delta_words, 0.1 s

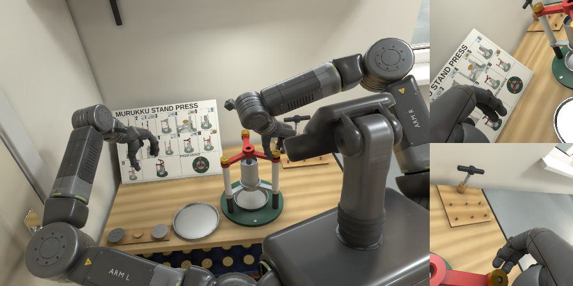R 120 545 697, 0 100 1, 77 -1 64, 29, tips 15 24 124, 24 69 125, 7 69 125, -10 41 58, -22 40 53. L -267 523 690, 0 100 0, -47 0 -88, 59, tips 15 -10 124, 24 -84 125, 7 -84 125, -10 -41 66, -21 -39 60. Base. Camera 794, -6 58 82, 99 11 0

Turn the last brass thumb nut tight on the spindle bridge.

R right 1 ccw 25 open 1t500500500i500500500m500501500r500501504l501498503 L right 0 close 1t500500500i500500500m500500500r500500500l500500500 B500500500
